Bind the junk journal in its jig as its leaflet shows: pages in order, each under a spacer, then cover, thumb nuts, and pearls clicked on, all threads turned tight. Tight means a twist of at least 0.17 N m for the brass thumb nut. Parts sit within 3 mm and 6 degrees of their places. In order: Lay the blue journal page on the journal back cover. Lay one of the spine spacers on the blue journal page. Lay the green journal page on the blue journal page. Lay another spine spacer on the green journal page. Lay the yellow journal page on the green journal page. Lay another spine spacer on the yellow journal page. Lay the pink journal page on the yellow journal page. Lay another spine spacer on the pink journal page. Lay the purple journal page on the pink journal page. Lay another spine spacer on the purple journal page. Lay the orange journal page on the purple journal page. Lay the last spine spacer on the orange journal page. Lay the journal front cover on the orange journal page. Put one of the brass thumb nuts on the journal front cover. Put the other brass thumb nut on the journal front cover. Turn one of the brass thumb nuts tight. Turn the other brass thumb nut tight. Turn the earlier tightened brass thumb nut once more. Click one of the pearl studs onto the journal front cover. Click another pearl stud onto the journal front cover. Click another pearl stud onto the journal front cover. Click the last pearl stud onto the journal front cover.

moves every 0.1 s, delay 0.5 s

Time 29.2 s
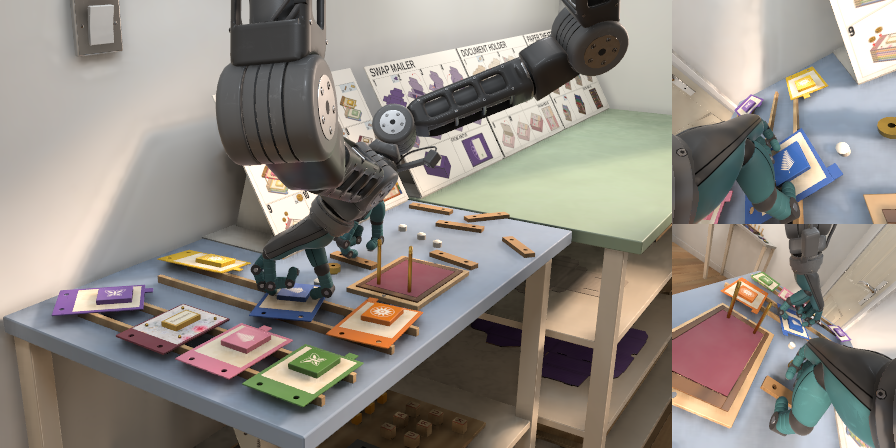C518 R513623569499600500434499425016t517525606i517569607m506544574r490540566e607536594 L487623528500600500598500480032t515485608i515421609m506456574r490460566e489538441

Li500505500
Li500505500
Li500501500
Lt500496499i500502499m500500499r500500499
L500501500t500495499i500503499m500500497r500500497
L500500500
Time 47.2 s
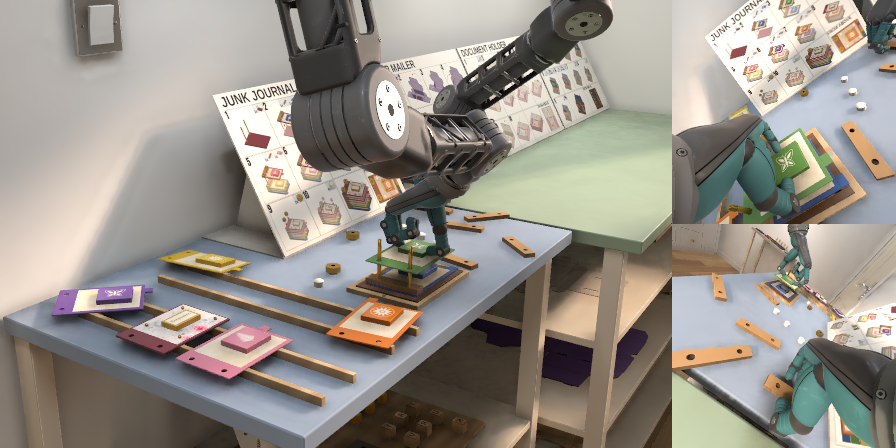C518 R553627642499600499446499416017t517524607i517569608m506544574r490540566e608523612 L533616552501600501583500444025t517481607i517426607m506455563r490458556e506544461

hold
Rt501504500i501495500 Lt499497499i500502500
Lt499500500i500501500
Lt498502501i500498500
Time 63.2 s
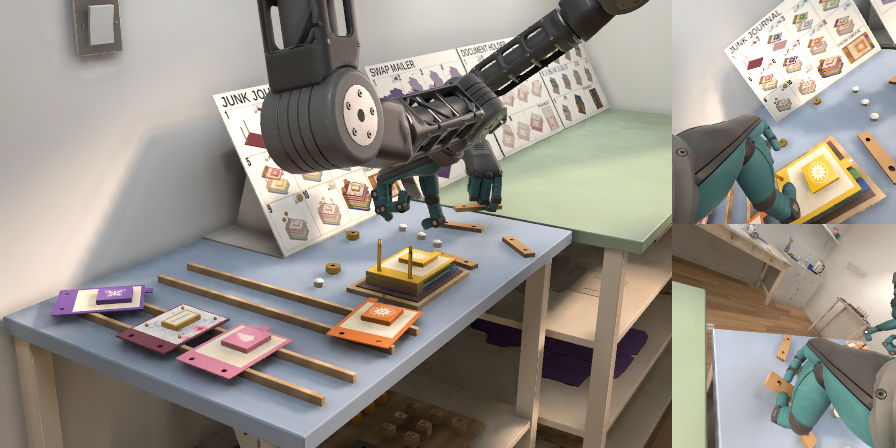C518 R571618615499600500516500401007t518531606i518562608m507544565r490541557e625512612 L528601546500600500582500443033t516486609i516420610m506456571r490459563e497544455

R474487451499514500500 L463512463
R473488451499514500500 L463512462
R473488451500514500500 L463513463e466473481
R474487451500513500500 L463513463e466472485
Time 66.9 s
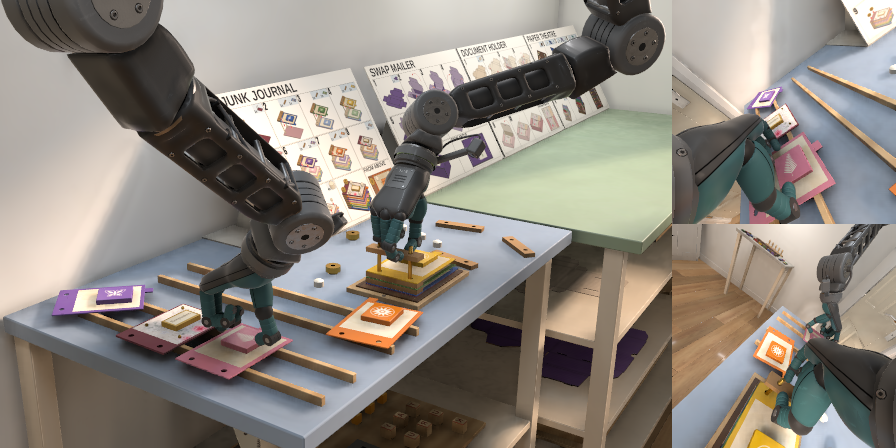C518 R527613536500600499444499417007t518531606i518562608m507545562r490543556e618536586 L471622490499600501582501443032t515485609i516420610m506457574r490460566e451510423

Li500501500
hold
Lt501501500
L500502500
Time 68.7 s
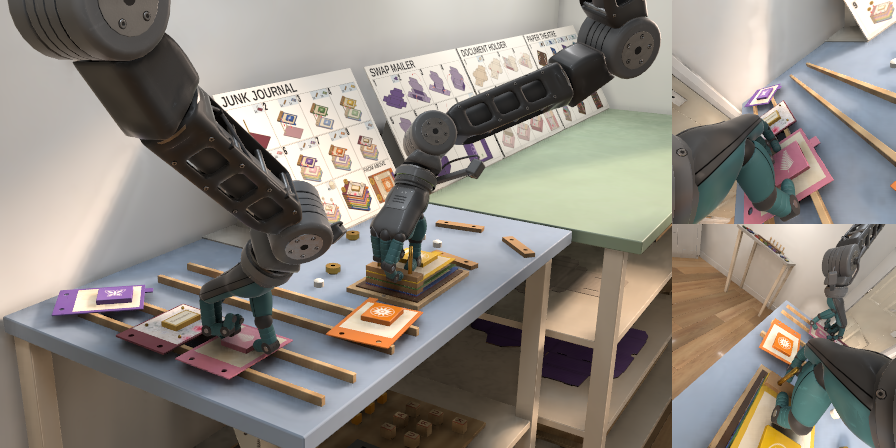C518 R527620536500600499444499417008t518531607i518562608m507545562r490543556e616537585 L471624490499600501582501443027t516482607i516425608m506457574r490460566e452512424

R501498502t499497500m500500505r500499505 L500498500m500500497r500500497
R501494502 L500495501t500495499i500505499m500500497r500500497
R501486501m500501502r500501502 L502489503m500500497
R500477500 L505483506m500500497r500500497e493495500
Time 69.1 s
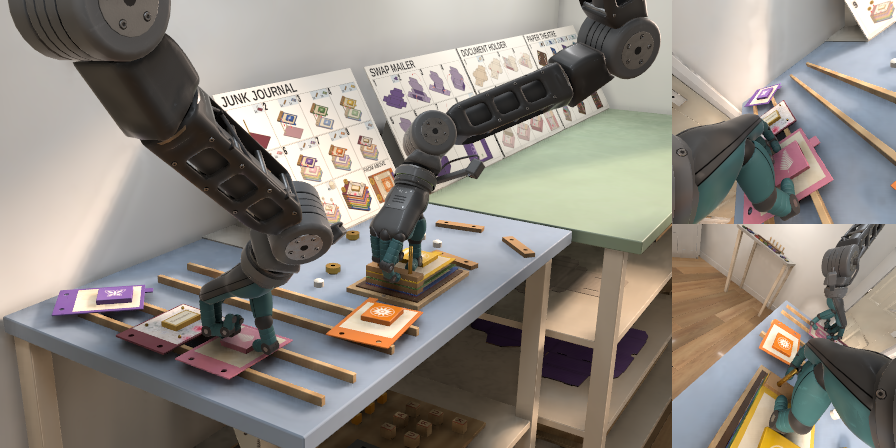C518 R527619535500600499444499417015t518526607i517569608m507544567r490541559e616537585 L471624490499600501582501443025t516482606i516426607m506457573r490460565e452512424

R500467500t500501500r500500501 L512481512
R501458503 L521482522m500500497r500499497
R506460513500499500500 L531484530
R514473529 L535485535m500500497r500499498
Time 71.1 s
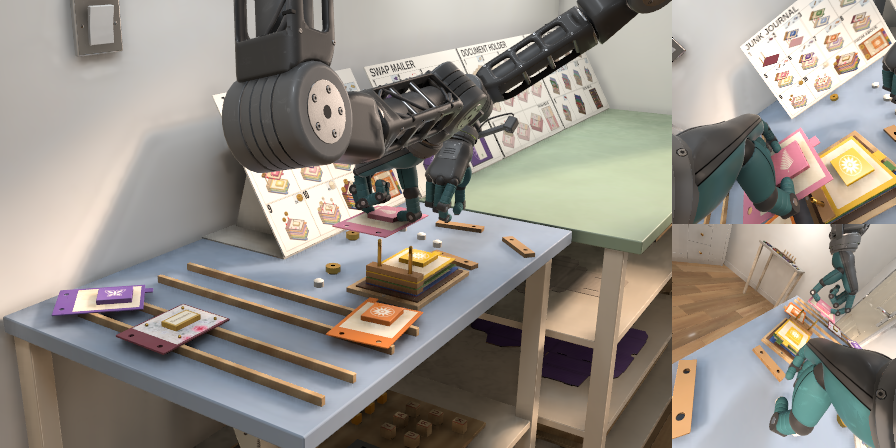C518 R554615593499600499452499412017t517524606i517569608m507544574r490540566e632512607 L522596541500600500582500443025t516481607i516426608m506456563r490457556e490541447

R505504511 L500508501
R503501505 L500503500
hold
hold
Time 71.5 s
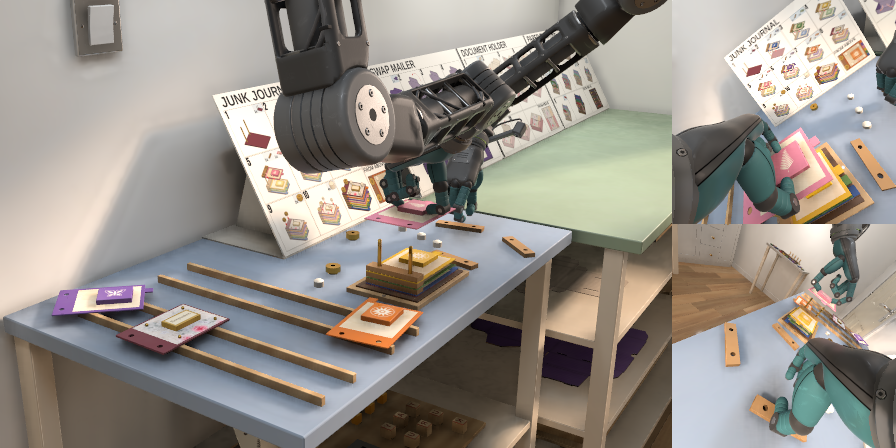C518 R563621610499600499455499411017t517524606i517569608m507544574r490540566e630512608 L533599551500600500582500443025t516481607i516426608m506456563r490457556e502545460

hold
L500502500
L500505500
L500506500
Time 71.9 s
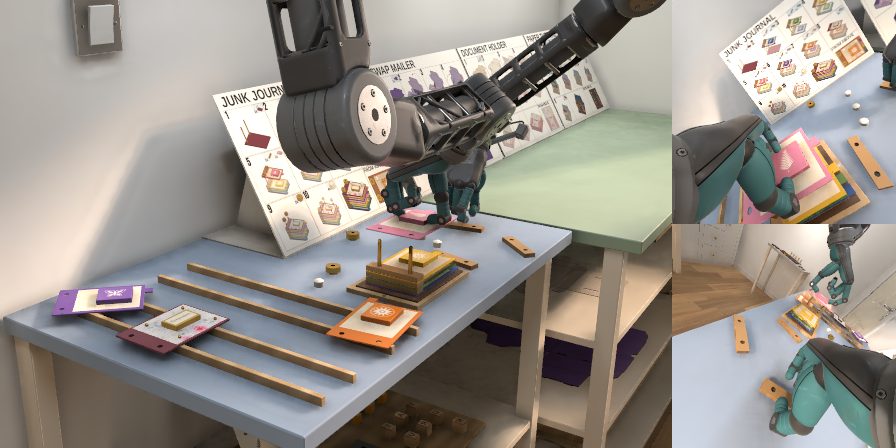C518 R564623614499600499455499411017t517524606i517569608m507544574r490540566e629513609 L533602552500600500582500443025t516481607i516426608m506456563r490457556e502545461

L500505500
L500505500
L500505500
L500504500
L500504500
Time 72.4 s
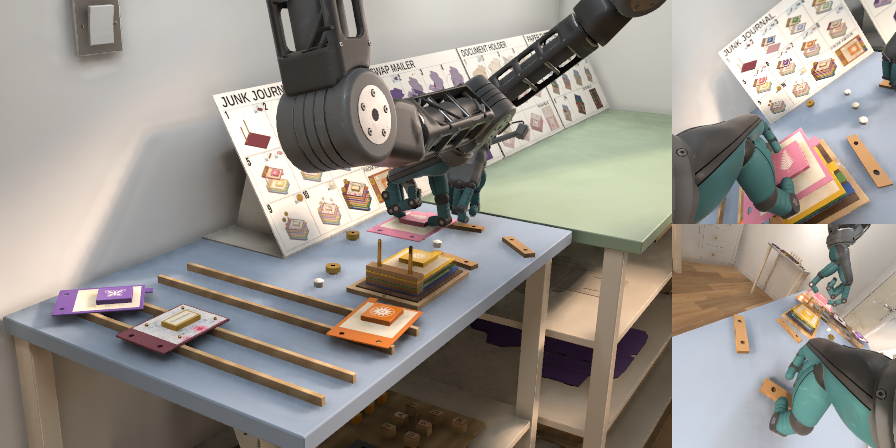C518 R565623614499600499455499411017t517524606i517569608m507544574r490540566e629513609 L533603552500600500582500443025t516481607i516426608m506456563r490457556e502545461

L500503500
L500503500
hold
hold
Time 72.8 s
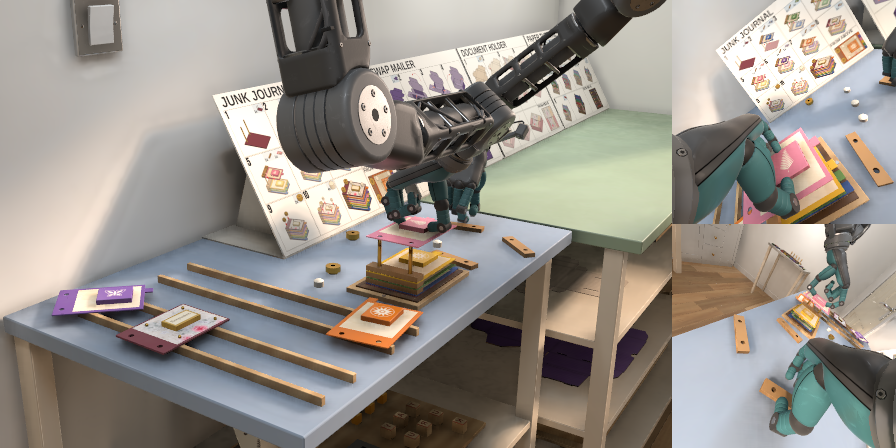C518 R565623614499600499455499411017t517524606i517569608m507544574r490540566e629513609 L533605552500600500582500443025t516481607i516426608m506456563r490457556e502545461

hold
R500506500 L500508500500501500500
R499511500501499500500 L500517500
R499512500 L499522500
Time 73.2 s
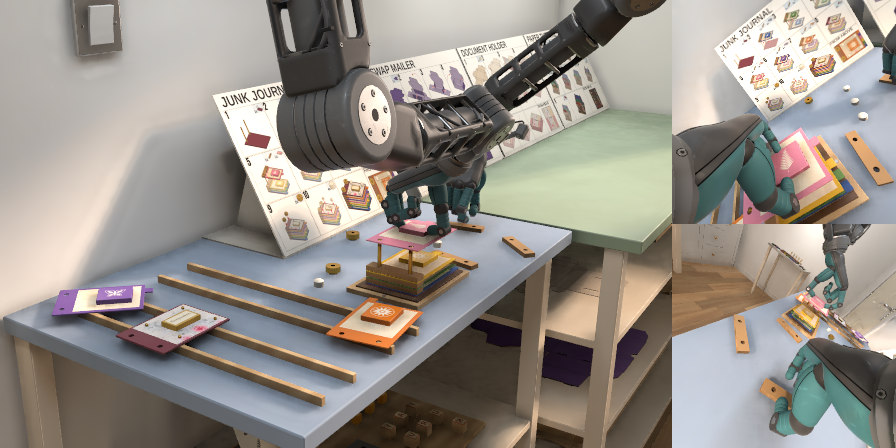C518 R565623614499600499455499411017t517524606i517569608m507544574r490540566e629513609 L533607552500600500582500443025t516481607i516426608m506456563r490457556e502545461

R499509500 L500520500
R501506500 L500515500
R500504500 L500509500
R500502500
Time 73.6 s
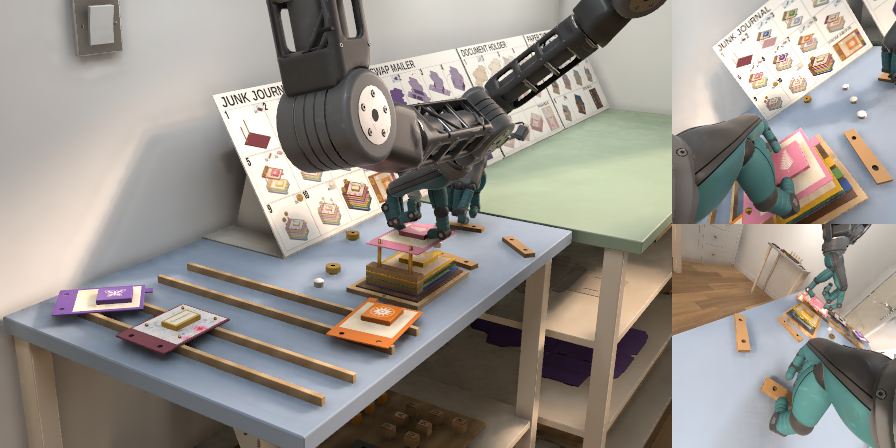C518 R565624614499600499455499411017t517524606i517569608m507544574r490540566e629514608 L533609552500600500582500443025t516481607i516426608m506456563r490457556e502545462

hold
R500501500
hold
Rt501505500i501495500 Lt500497500i501504499
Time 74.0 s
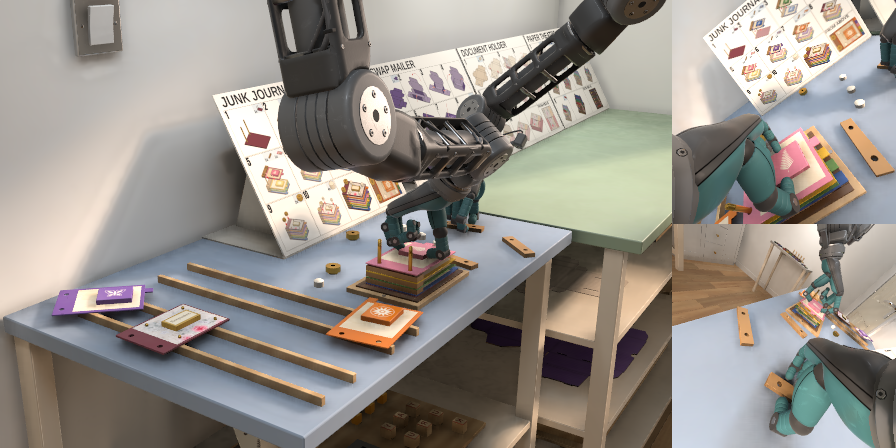C518 R564628614499600500456500410017t517524606i517569608m507544574r490540566e627516608 L533616552500600500582500443025t516481607i516426608m506456563r490457556e503545463

Lt500499500i500501500
Lt500501500i500499500
Rt500502500i500496501 Lt499503501i499497500
Ri500496501 Lt499505503i499496501
Rt500502500i500496500
Rt500499500i500499500
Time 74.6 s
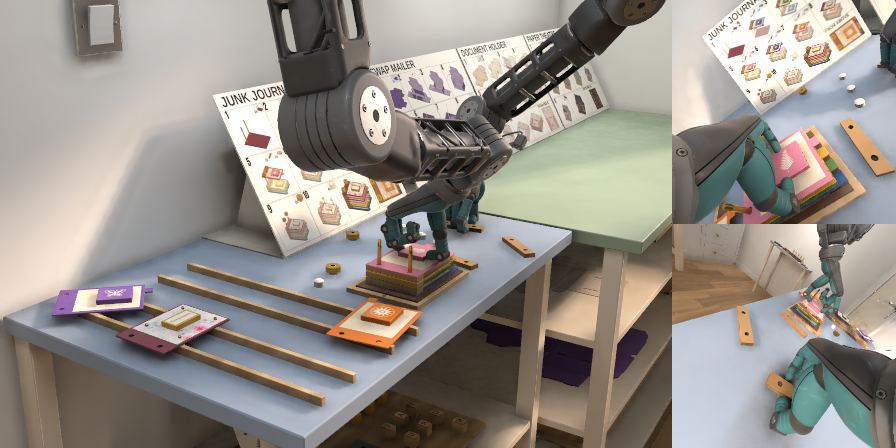C518 R564628614499600500456500410013t517527606i518566607m507544574r490540566e626517607 L533617552500600501582500443025t516481607i517426608m506456563r490457556e503545464

Rt500502499i500498499m500500498r500500498 Lt500504502i500499500
R500500500t500503498i500497498m500500497r500500497 Lt500504502
R500497500m500500497 L500498499t500505503
R500492499t501504498i501495498m500500497r500500497 L500492499
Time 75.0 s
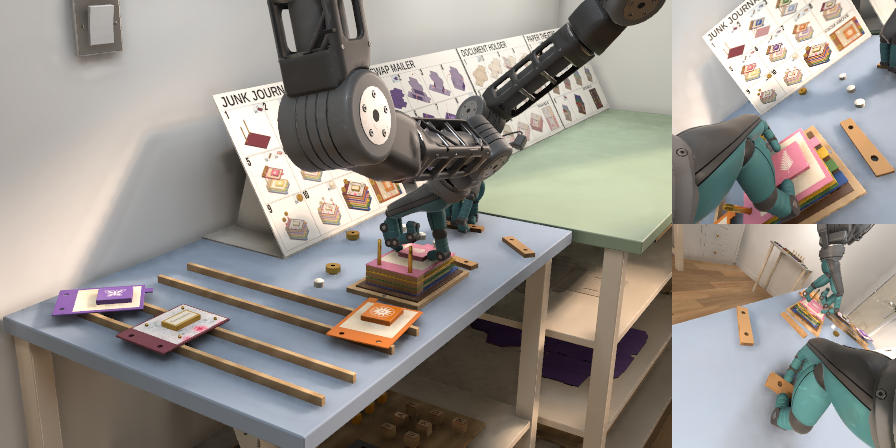C518 R564628614499600500456500410008t517529607i518562608m507544574r490540566e626517607 L533616552500600501582500443029t516483608i516423608m506456563r490457556e503545464

R498486494m500500497r500500497 L500483499e497499497
R495481487500501500500m500500497 L498474499t501499499i500499501m500501503r500501503e495499494
R488481475500502500500t500503499m500500497r500500497 L488469497500502500500t500498498m500500506r500501505e487499488
R483484463 L476470494500505500500t500498498m500500507r500501505
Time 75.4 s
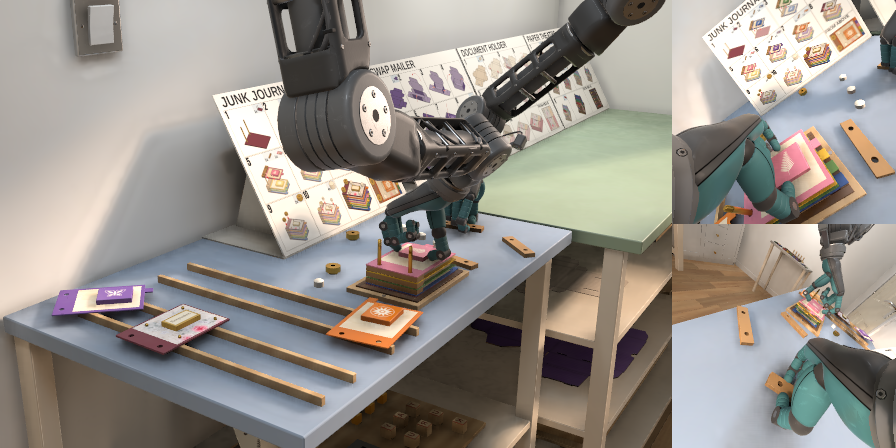C518 R564628614499600500456500410007t518531606i518562607m507544572r490540564e626517607 L533616552500600500582500443031t515485609i516421608m506456563r490457556e503545464

R478485453499502500500m500500497r500501497 L460481491500508500500m500500506r500501506
R476485450499503500500 L451495489500509500500m500500505r500501505
R476484450500503500500t499503498m500500497r500501498 L446505489500510501500m500500504r500501504
R476484449500503501500 L446508489500510501500e448488480
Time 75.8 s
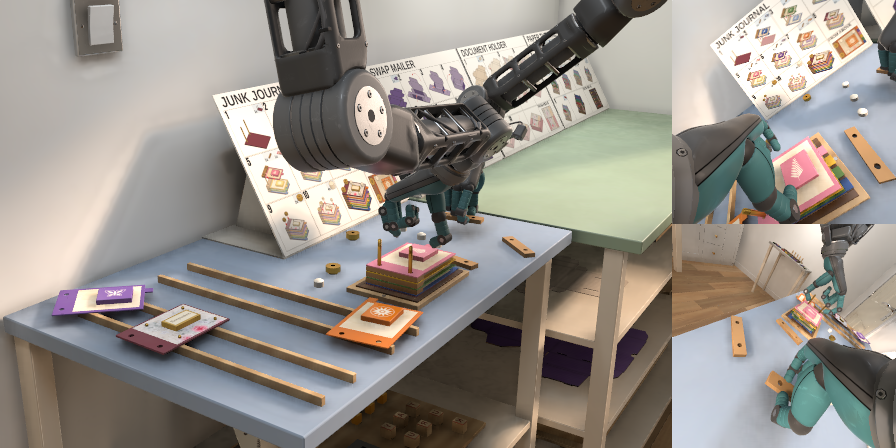C518 R563622611499600500455500411007t518531606i518562608m507544568r490540561e629513608 L532608552500600500582500443034t516488611i516421609m506456565r490458557e501545462

R476483448500503501500 L447509488500511500500r500500501
R476484448499503500500m500501499r500501499 L447509488500510500500
R476484449499503500500 L447509488500510500500
R477484449499503500500 L446509489500510500500
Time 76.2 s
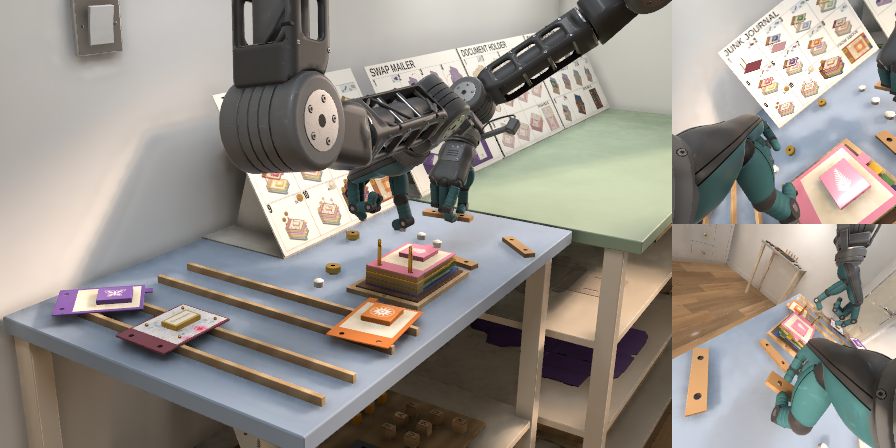C518 R554616592500600500452500412007t518531606i518562608m507544565r490541557e632512607 L516602548500600500575500434033t515486609i516420609m506456572r490460564e489544454

R477483449500503500500 L446509488500510500500e454472489
R476484449500503500500 L447509488500510500500
R477485450500503500500 L447509488500510500500
R478488453 L447509488500511500500
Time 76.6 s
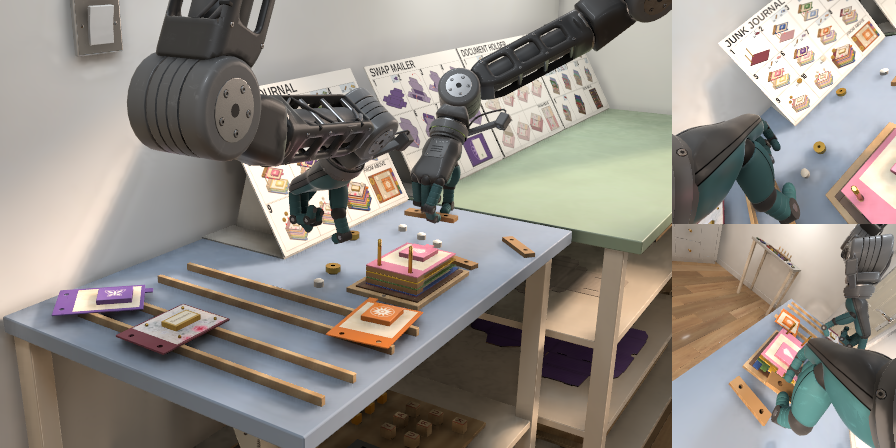C518 R544609571500600500448499414007t518531606i518562608m507544563r490542556e631515605 L494606543500600500564501423033t515486609i516420609m506456574r490460566e468538446

R482496460500502500500 L447509488500511500500
R487505471 L446509488500510500500
R494510485500501500500 L447509489500510499500
R498509495 L447509489500510499500
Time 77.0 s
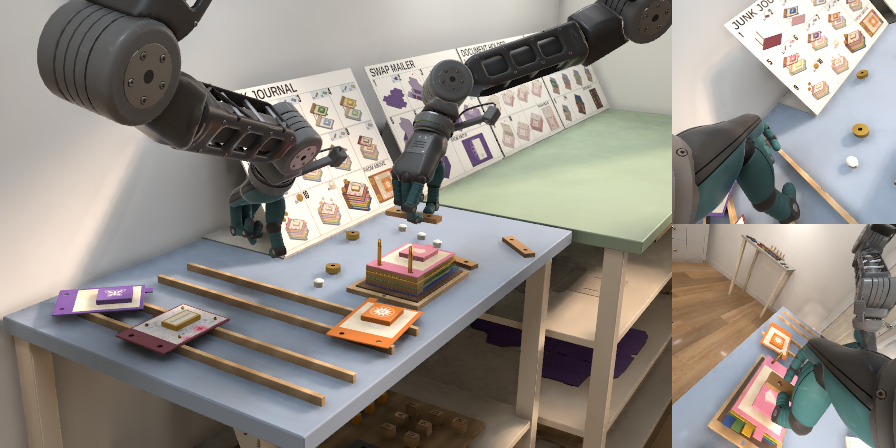C518 R534602551500600499445499417007t518531606i518562608m507545563r490542556e627524598 L472609539500600501552501415033t515486609i516420609m506456574r490460566e450527441

R499506500 L447509489500510500500
L448509488500510500500
L454508489500509500500
L462506492500507500500
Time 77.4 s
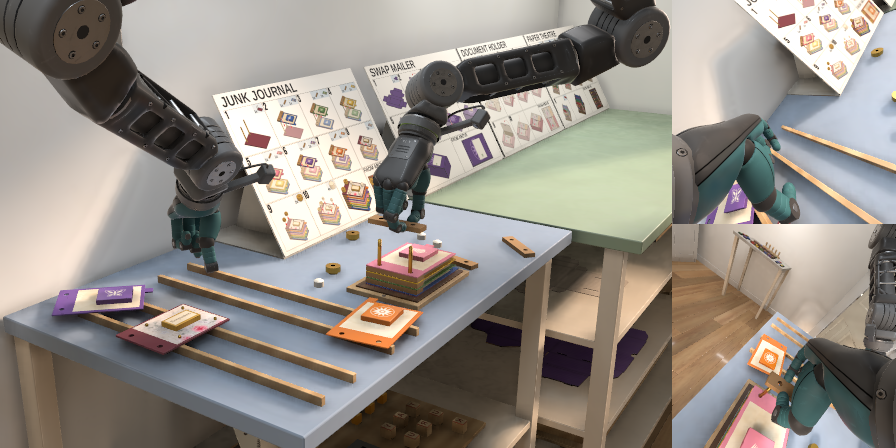C518 R527601536500600499443499418007t518531606i518562608m507545563r490542556e621533589 L451613534500600501539501408033t515486609i516420609m506456574r490460566e438515439

L475505494500505500500
L483503497500503500500
L492502498500502500500
hold
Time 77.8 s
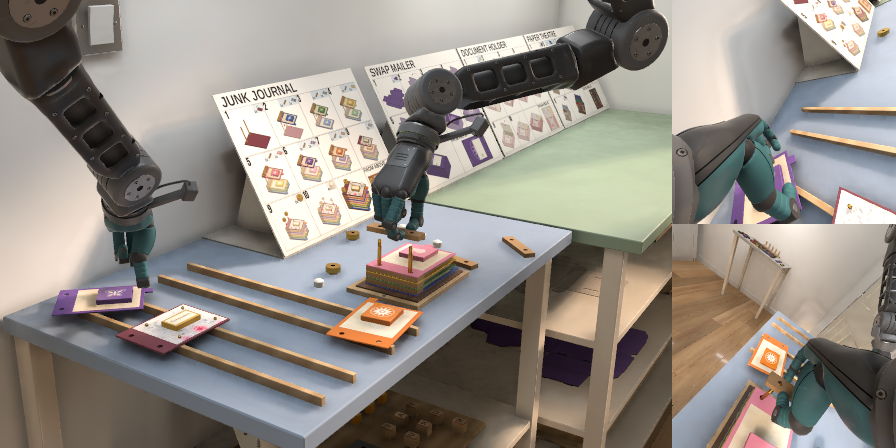C518 R527603535500600500443499418007t518531606i518562608m507545563r490542556e620534588 L429617530500600501525501403033t515486609i516420609m506456574r490460566e430506440

hold
hold
R500504500
R500508500
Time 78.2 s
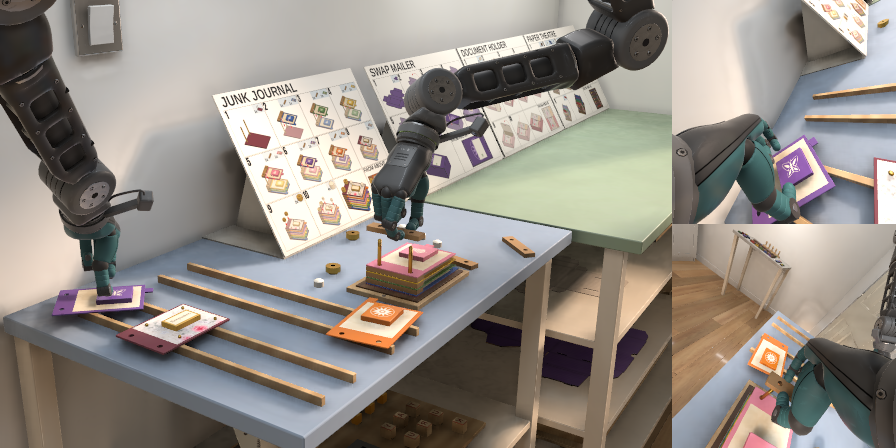C518 R527603535500600499443499418007t518531606i518562608m507545563r490542556e620534588 L419618528500600501519501402033t515486609i516420609m506456574r490460566e426503444

R500508500500499500500
R500505500
R500504500
R501504500
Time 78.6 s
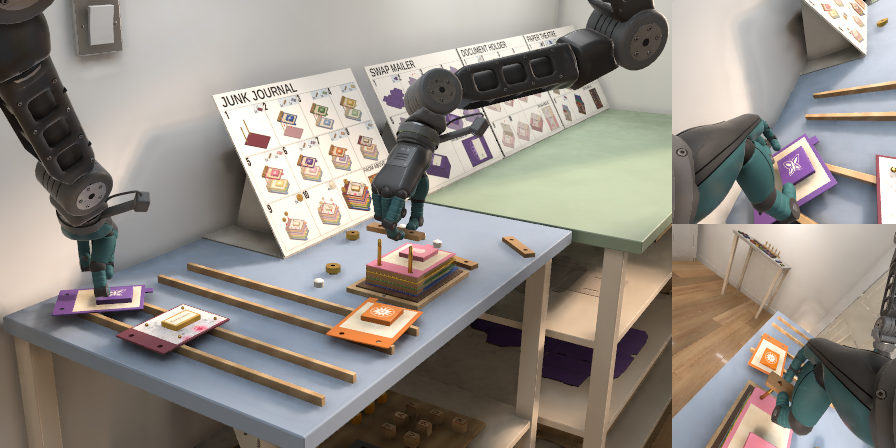C518 R527603536500600500443499418007t518531606i518562608m507545563r490542556e620534588 L419619528500600501518501402033t515486609i516420609m506456574r490460566e425503444

R500503500
R500503500
hold
hold
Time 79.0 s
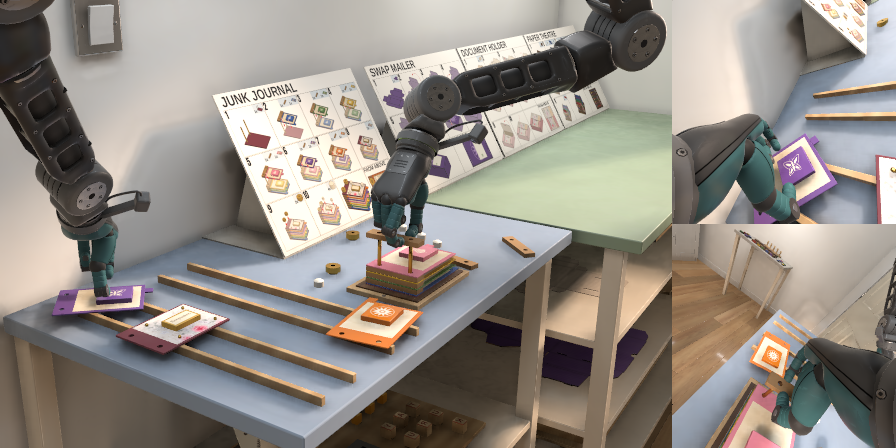C518 R527606536500600500443499418007t518531606i518562608m507545563r490542556e620534588 L419619528500600501518501402033t515486609i516420609m506456574r490460566e426503444

hold
R500508500 L500505500t500499499i500501500
R500516500 L500510500
R500521500 L500511500
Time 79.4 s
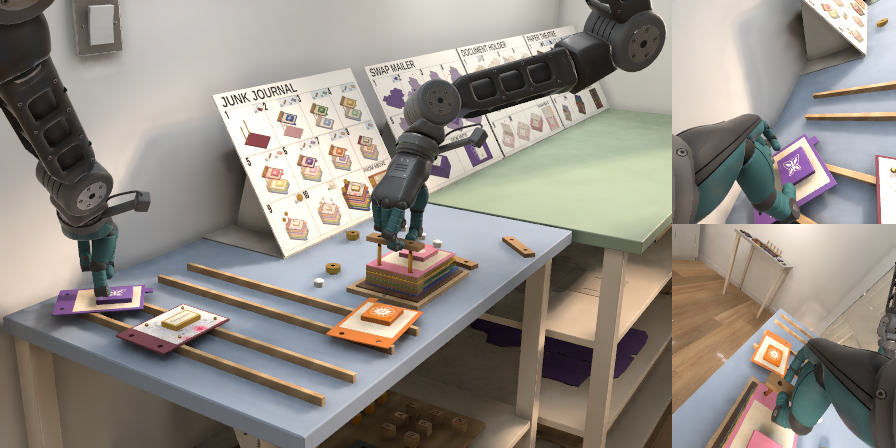C518 R527608536500600500443499418007t518531606i518562608m507545563r490542556e619535588 L419619528500600501518501402033t515486609i516420609m506456574r490460566e426503444

R500520500 L500509500
R500515500 L499506500
R500508500 L500505500
R500503500
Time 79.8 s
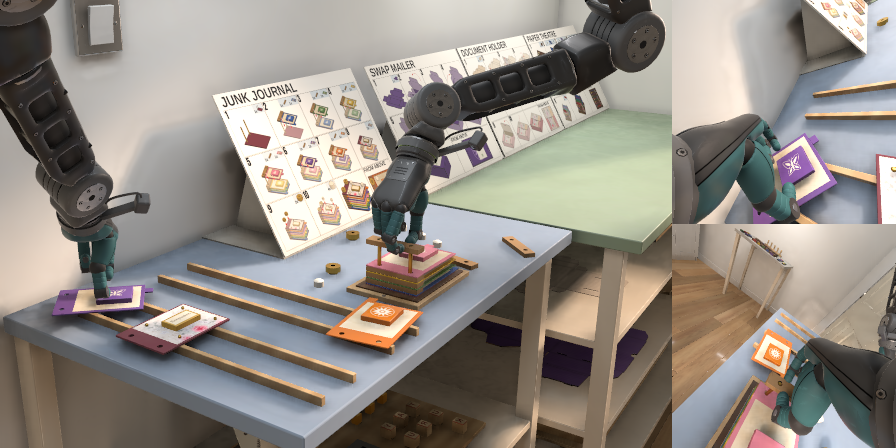C518 R527610536500600500443499418007t518531606i518562608m507545563r490542556e619535587 L419620528500600501518501402033t515486609i516420609m506456574r490460566e426503444

L501502500
hold
Li499499500
Rt500502499i501495498r500501500 Lt501496499i500504499
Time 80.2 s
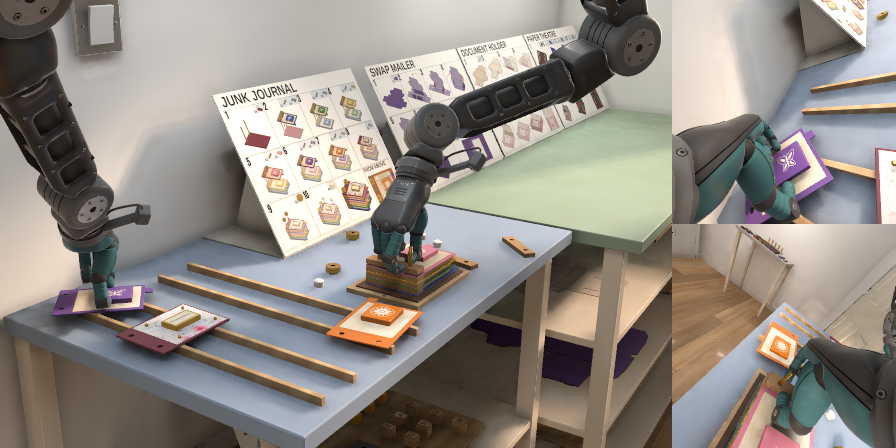C518 R527617535500600500443499418007t518531606i518562608m507545563r490542556e617536586 L419623528500600501518501402032t515485608i516421609m506456574r490460566e427506445

Rt500501500i500498500r500501500
Rt500499500i500501500r500499500 Lt501496499
Rt500497500i500503500r500499500 Lt500501500i501505500
Rt499495500i499506500 Lt500502500i501505500
Rt499493501i499507500m500499505r500499504 Lt500498499i500501499
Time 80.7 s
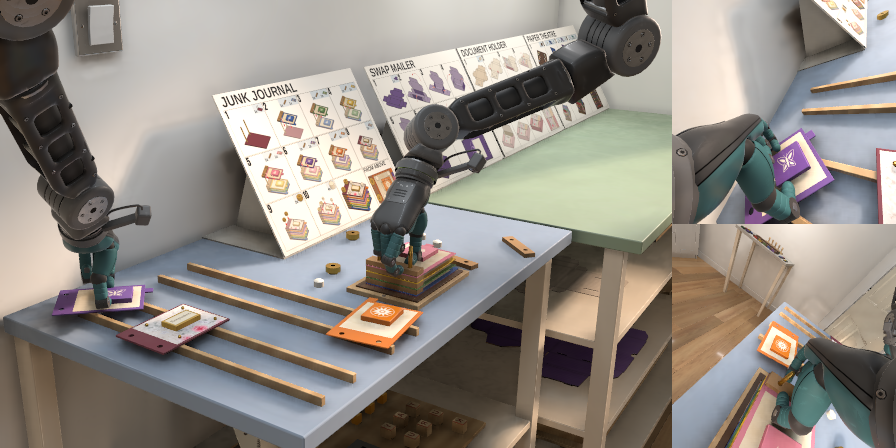C518 R527617535499600499443499418007t518531606i518562608m507545563r490542556e617536586 L419623528500600501518501402031t515485608i516422609m506456574r490460566e427507445

Rt499494501m500499506r500498506 Lt501494499i500502499m500500498r500500498
Rt499494500i499502500m500500506r500498506 Lt501493499m500500497r500500497
R501500502m500500506r500499506 L500499501i501504499m500500497
R501496502i500499500m500500505r500500504 L500496501t500495499m500500497r500500497
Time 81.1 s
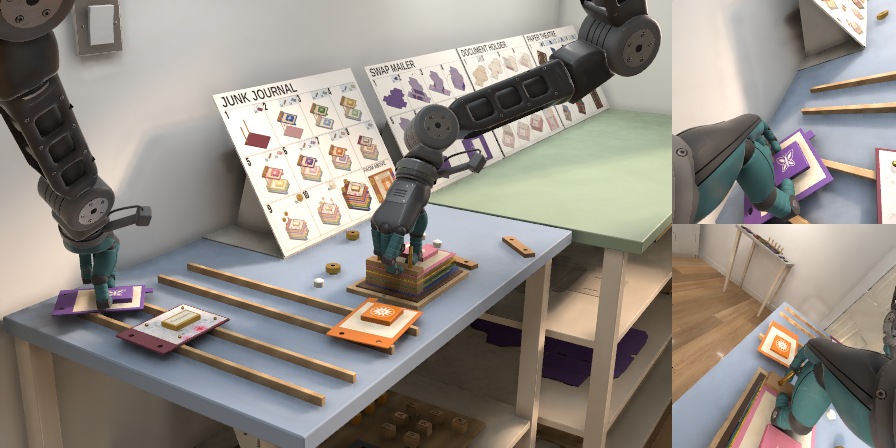C518 R527617536500600500443499418010t518529606i518564607m507545563r490542556e617536586 L419624529500600501518501402027t516483607i516426608m506456574r490460566e427507446

R501491503m500500504 L501492501i501505499m500500497r500500497
R501482502 L505486502500499500500m500500497
R500474501t500501500r500500501 L512482503500497500500m500500497r500500497
R502465504500501500500t501503500 L526484506500495500500e505497489
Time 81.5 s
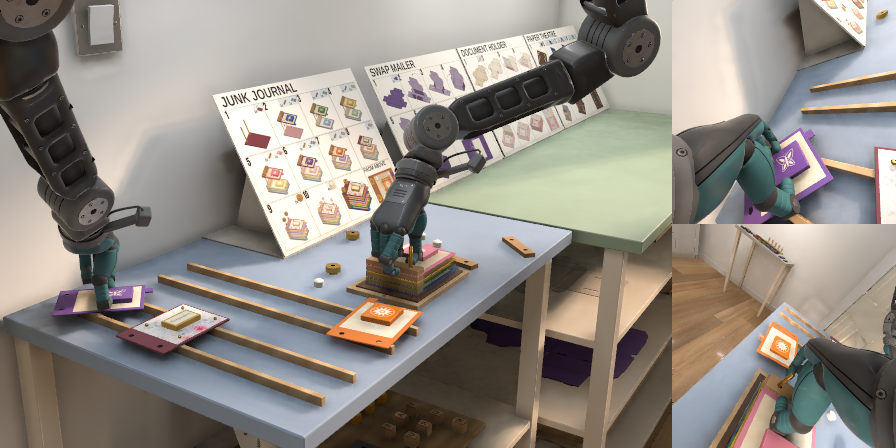C518 R527617535500600499443499418016t517525606i517570608m507544569r490540562e617536586 L419624528500600501518501402025t516481607i516426608m506456572r490460564e427507446

R505463512500502500500 L539488509500493500500m500500497r500499497e510506490
R512475527500504500500 L549490511501491500500e514513491
R517493541500506500500t500501500 L552490511500490500500m500500497r500499498
R520507548500507500500 L553490512500489500500
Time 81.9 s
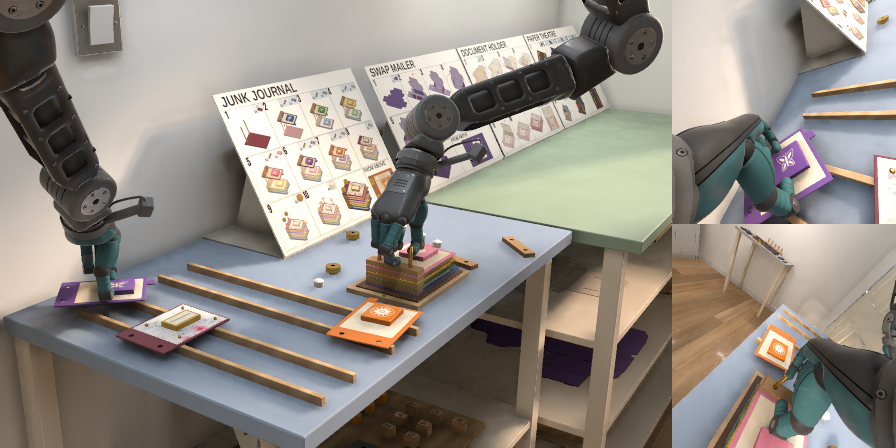C518 R527612536499600500443499418020t516522606i517569608m507544574r490540565e618535587 L420620529500600501519501402025t516481607i517426608m506456568r490460560e426505444

R519514549499507500500 L553490513500489500500
R519517548500507500500 L553490511500490500500t501495499m500499499r500498499
R519519547500507500500 L553490511500490500500
R518523545500507500500 L553490512500490500500
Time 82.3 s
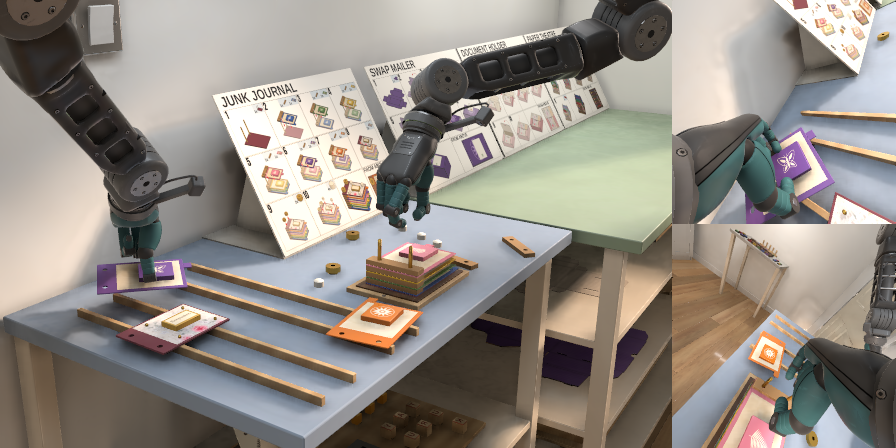C518 R530600543499600500440499420017t517524606i517569608m507544574r490540566e624530592 L436614532500600501530501404024t516481607i517427608m506456565r490459557e430506440

R517527542500506500500e505492504 L554490512500490500500e533530507
R512530531500505500500 L553490512500490500500e535530510
R508530519500503500500 L553490511500490500500e539530511
R503524508 L553490511500490500500e543529512
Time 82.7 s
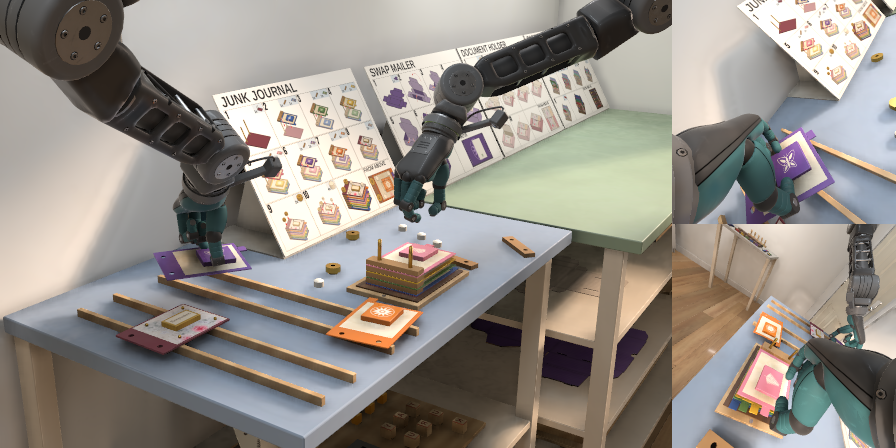C518 R538606563499600499432499426016t517525606i517569608m507544574r490540566e631520600 L458610536500600501544501410025t516481607i517427608m506455563r490457556e438515439

R502516503 L553490511500490500500e546526514
R500508500 L553491512500489500500e548523517
L553491512500489500500
L554490512500490500500
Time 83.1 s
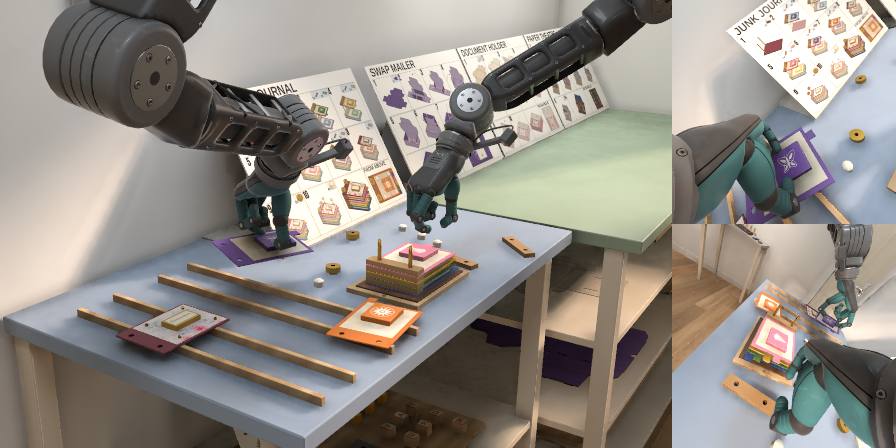C518 R544617578499600499426499432016t517525606i517569608m507544574r490540566e633516602 L480606541500600501557501418025t517481607i517427608m506455563r490456555e451527441

L553490511499490500500
L552491511500490500500e549510522
L550494511500491500500e545506523
L540501509500493500500e536503520
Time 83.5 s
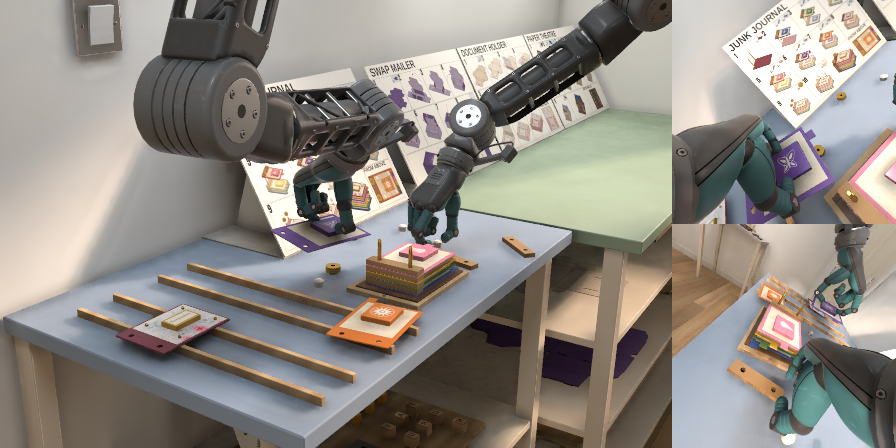C518 R545623579499600499426499432016t517525606i517569608m507544574r490540566e631519601 L501602545500600501568501427025t517481607i517427608m506455563r490456555e470538446

L528509506500494500500e526501515
R500501500 L514512503
L505510501
R500500500 L500505500
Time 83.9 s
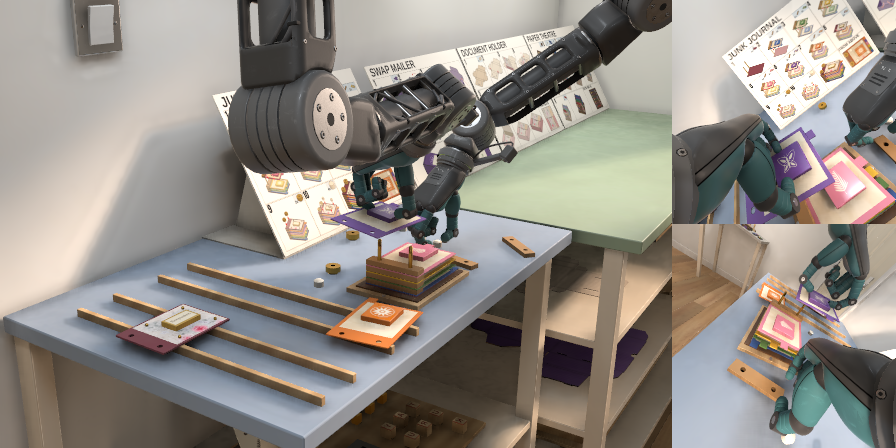C518 R545623579499600499426499432016t517525606i517569608m507544574r490540566e631519601 L523598549500600501578500438025t517481607i517427608m506455563r490456555e491544454

hold
hold
hold
L499502500498500497500
